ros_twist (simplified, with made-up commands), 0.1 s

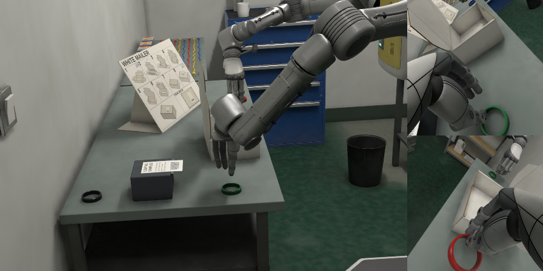R 586 -209 990, 0 4 -100, 4 100 4, 0, tips 18 44 134, 25 58 135, 6 58 135, -12 54 131. L 644 285 944, 0 -4 -100, -16 99 -4, 28, tips 15 -29 134, 25 -73 135, 6 -73 135, -12 -73 131. Base. Camera 686 1708 1580, 2 -94 -35, -100 1 -6

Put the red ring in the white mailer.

right_twist: {linear: {x: 0.035, y: 0.197, z: 0.043}, angular: {x: -0.05, y: 0.05, z: -0.06}}
right_gripper: {position: 0.000}
right_thumb: {thumb_x: 0.000, thumb_y: 0.000, thumb_z: 0.000}
right_index: {index_x: 0.000, index_y: 0.000, index_z: 0.000}
right_middle: {middle_x: 0.000, middle_y: 0.000, middle_z: 0.000}
right_ring: {ring_x: 0.000, ring_y: 0.000, ring_z: 0.000}
left_twist: {linear: {x: 0.000, y: 0.000, z: 0.000}, angular: {x: 0.00, y: 0.00, z: 0.00}}
left_gripper: {position: 0.028}
left_thumb: {thumb_x: 0.000, thumb_y: 0.000, thumb_z: 0.000}
left_index: {index_x: 0.000, index_y: 0.000, index_z: 0.000}
left_middle: {middle_x: 0.000, middle_y: 0.000, middle_z: 0.000}
left_ring: {ring_x: 0.000, ring_y: 0.000, ring_z: 0.000}
cmd_vel: {linear: {x: 0.000, y: 0.000}, angular: {z: 0.00}}
